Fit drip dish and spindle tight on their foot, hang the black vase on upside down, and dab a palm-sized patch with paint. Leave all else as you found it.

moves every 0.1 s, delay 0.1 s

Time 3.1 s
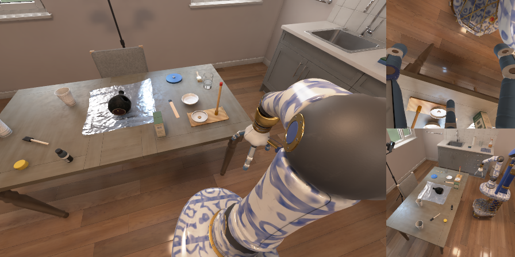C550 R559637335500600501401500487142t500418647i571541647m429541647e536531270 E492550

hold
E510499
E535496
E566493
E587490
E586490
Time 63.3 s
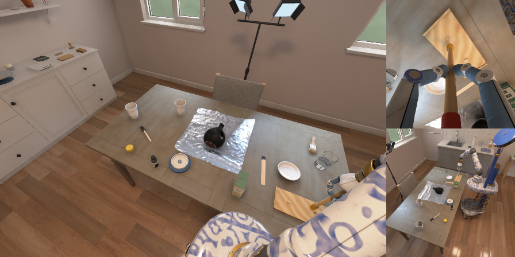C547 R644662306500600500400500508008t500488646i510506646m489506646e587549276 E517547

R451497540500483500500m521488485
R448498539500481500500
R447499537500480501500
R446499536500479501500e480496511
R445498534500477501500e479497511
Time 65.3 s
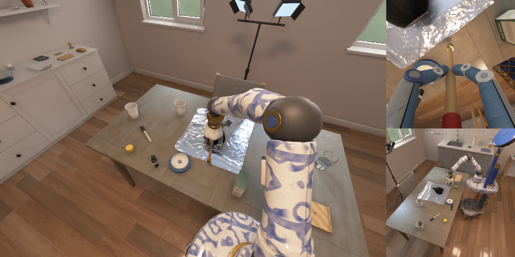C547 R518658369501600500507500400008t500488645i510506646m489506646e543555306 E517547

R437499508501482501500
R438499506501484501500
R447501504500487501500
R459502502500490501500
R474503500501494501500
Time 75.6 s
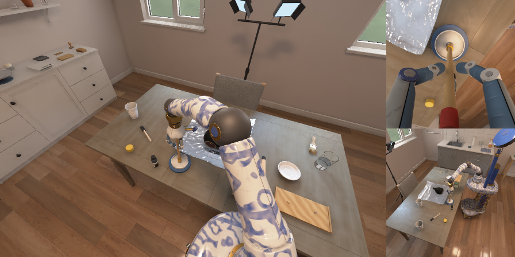C547 R481663373501600500463500407022t500481646i517509647m484509646e522566312 E517547

R500500501500462501500t500505500i495497500m504498500
R500500500500484500500
Rt500505500i495497499
Rt500505500i495497499m504498500
Rt500499500i495497500m504498500
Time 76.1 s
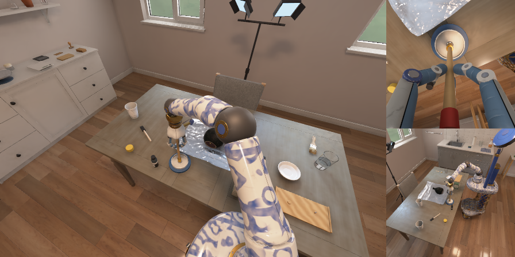C547 R481663373500600500508500400012t500485647i512506647m487508646e526567314 E517547

Rt500502499i499500499m501499499
Rt500507497i493496496m507496496
Rt500513494i487493491m512493492
Rt500514493i484491490m515491491
R500499499500502500500i485491490m515491491
R500499499500520500500
R500499499500543500500
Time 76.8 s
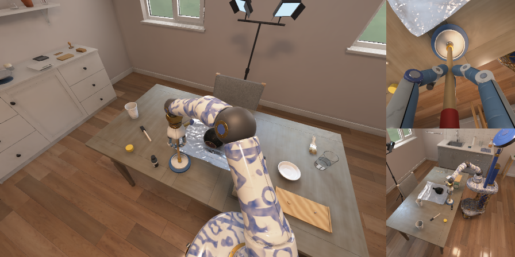C547 R481663373500600500503500400008t500487646i509505646m489507646e525567313 E517547

R500499499500556500500m513491491
R500499500500559499500
R501499500500560499500
R501499499500560500500
R501500499500560500500
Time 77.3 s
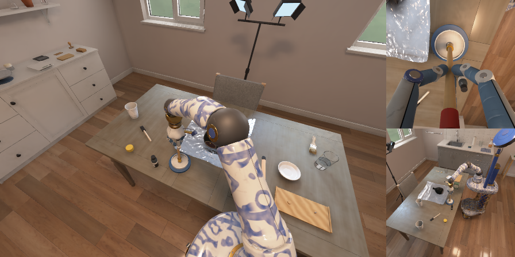C547 R481663373500600500415500447008t500487646i510505646m490507646e519565310 E517547

R501500500500560499500i485493491m513489492e484499492
R501500499499559499500
R501500499499560500500
R501500499500560500500m513488491
R501500499500559499500
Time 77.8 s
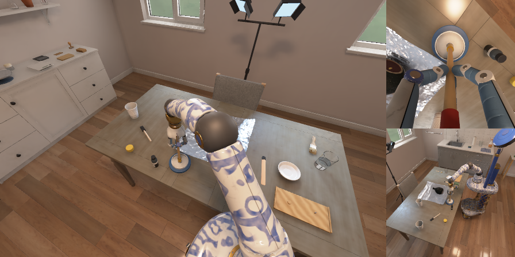C547 R481663373500600500410500543008t500488646i509505646m489508646e513565307 E517547

R501500499499559499500
R502500499499559499500
R502500499500559499500e484503492
R502501498500560499500
R502501498499560499500
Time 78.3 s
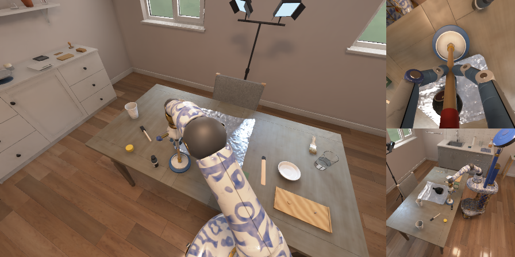C547 R481663373500600500498500600008t500488646i510505646m490508646e506566303 E517547

R502501498499559500500m512486490
R501501498500559499500
R501501497499560499500
R501501497499560499500i484493490m511487491
R501501498500559499500e485507492
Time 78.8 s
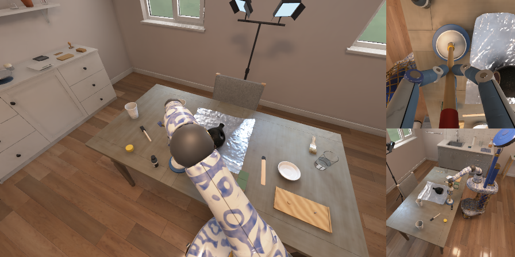C547 R481663374499600500593500536008t500488646i510505646m490508645e498569300 E517547

R500501497500560499500
R500501497499560499500
R500501497499559499500
R500501497499558499500
R500501497499539500500i484495491m511487492
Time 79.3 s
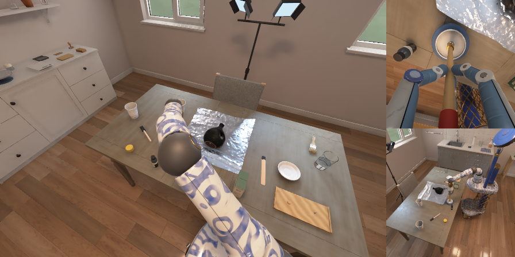C547 R481663374500600500581500441008t500487646i510504646m490507645e492573297 E517547

R500501498499516500500
hold
hold
R498501497500498500500t500511495i486495493m510491493
R498501497500493500500t500505498i494498497m504495497
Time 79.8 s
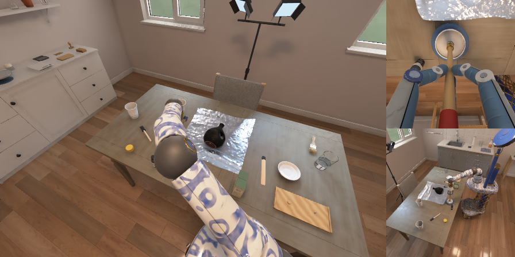C547 R482663374500600500555500416008t500487646i510505645m489506646e491574296 E517547

R498501497500473500500t500499500i500501500m499500500e501499500
R498501497499452500500t500499500i501500500m499501500
R498501498499442500500t500499500i501500500m498501500
R499501499500439501500t500498499i500500499m497502500
R500501499500439501500t500497499i501500498m497502500
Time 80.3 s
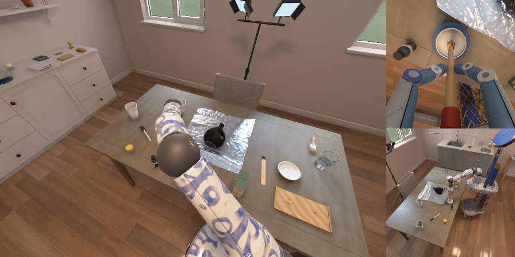C547 R481663373500600500592500460013t500485647i513507647m488507646e493572298 E517547

R500500499500440501500t500497500
R500499500500440501500i500498498
R500500500500440501500
R500499500500441501500i499497499e510495505
R500499500500440500500
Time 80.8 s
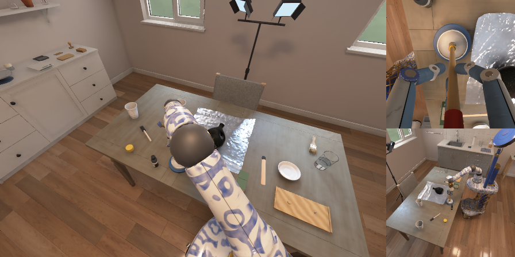C547 R481663373500600500576500566019t500482647i515508645m486509646e501568301 E517547

R500500500500441500500i499499500
R501500500500441501500i500501501
R500499500500440501500i501502501m499500500
R500499500500440501500
R500500500500441501500
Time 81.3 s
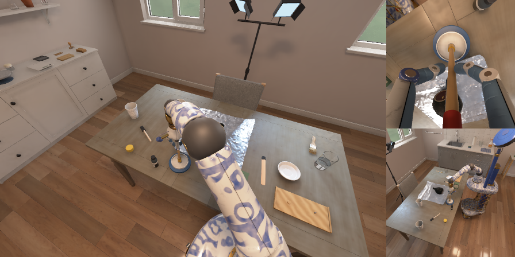C547 R481664373500600500475500597019t500482647i515507646m485509646e507566304 E517547

R500500500500441500500
R500499500500441500500
R500499500500441501500m500500501e511500505
R501499500500440501500i501501501
R500499500500440500500m499500501
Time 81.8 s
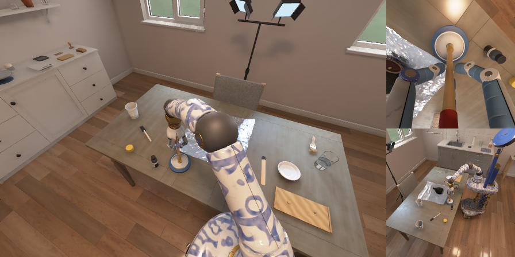C547 R481663373500600500402500521020t500482647i515508646m484509646e514565308 E517547

R500499500500441500500
R500500500500441501500
R501500500500440501500t500499500
R501500500500440500500m500501500
R501500500500441500500
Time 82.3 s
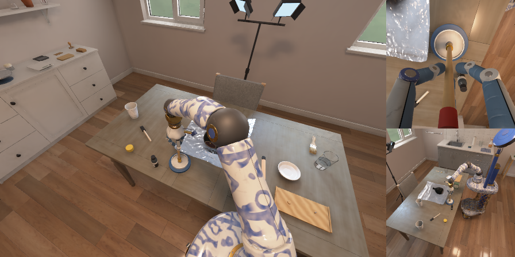C547 R481663373500600500448500415021t500481647i516509647m484509647e522566312 E517547

R500500500500446501500t500503500i497499500m503499500
R500499500500465501500t500505500i495498500m504497500
Rt500505500m504497500
R500500500501498500500t500505500i495497500m505497500
Rt500500499i495497500m505497500
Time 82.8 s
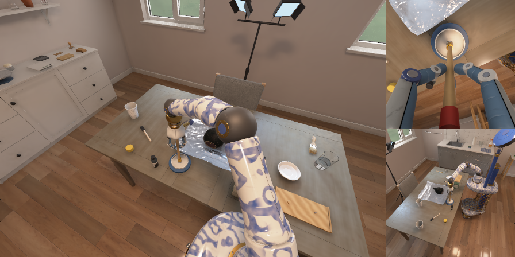C547 R481663373500600500509500400014t500484647i513507647m487507647e526567314 E517547

Ri499499500m505497500
Rt500504498i496497497m503498498
Rt500510496i490494493m509495494
Rt500512495i487492492m511494492
Rt500511496
R500499500500504500500
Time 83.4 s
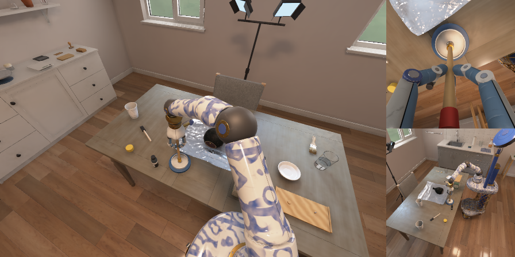C547 R481663373500600501509501400009t500486646i510506647m490506646e526567314 E517547

R500499499499523500500m510493494e492497496
R500500499499544500500
R500500499500554500500m511492493
R500500499500556499500t500512494i486491491m513492492
R500500499499556499500t500513493i485490490m514491490
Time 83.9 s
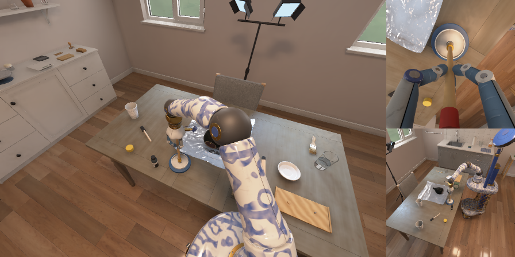C547 R481664373500600500438500421008t500486647i510506646m490506646e521566311 E517547

R501500499499555500500t500514493i484490490m515490490
R501500498500555500500
R500500498500555499500i485489490
R500500498499556499500
R500500498499556500500
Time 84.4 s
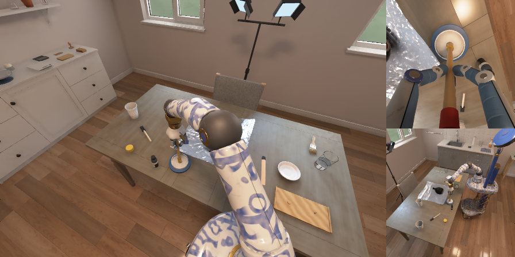C547 R481664373500600500400500502008t500487646i509507646m490506646e516565308 E517547

R500500497500555500500e486500492
R500500497500556499500
R500501497499556499500
R500501498499556500500
R500501498500555500500
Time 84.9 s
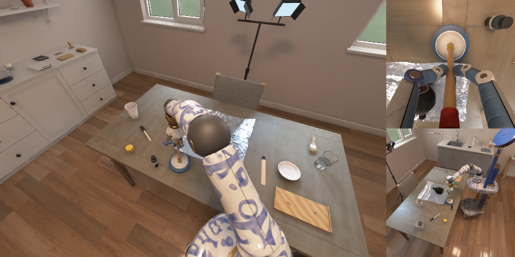C547 R481663373500600500461500592008t500487646i509507646m490507646e508566304 E517547

R499501497500555500500
R499501497499555500500
R499501497499556500500e484505493
R499501497499556499500t500511494i485487489m515488489
R499501497499555499500
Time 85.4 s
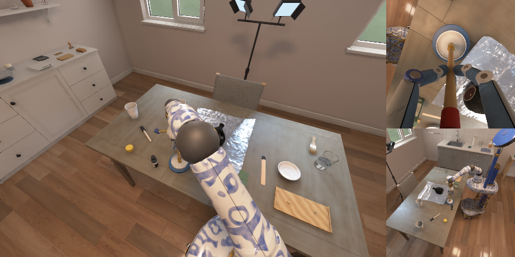C547 R481663374500600500559500580008t500488646i510507647m491507646e501568301 E517547

R499501497499555499500
R498501497500555499500
R498502498500556499500
R499502498500556500500m513488490
R499501498499555500500
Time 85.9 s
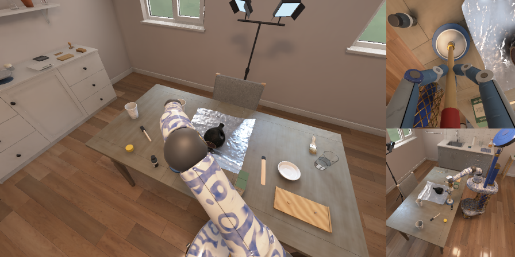C547 R481663374500600500600500500008t500487646i511506647m492507646e496570299 E517547

R499502498499555500500
R498502498499556499500t500513494i483490489m512488491e485511494
R499502498499552499500
R499502499500532499500
R499502499500512500500
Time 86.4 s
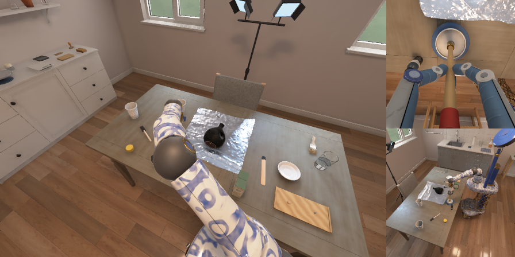C547 R481663373500600501556501417008t500487646i511505646m491505645e490574296 E517547

hold
hold
R500502499499498500500t500510496i487493493m509492494
R500502500499494500500t500503499i495497498m503497498
R500502500499475500500t500499500i501500500m499500500
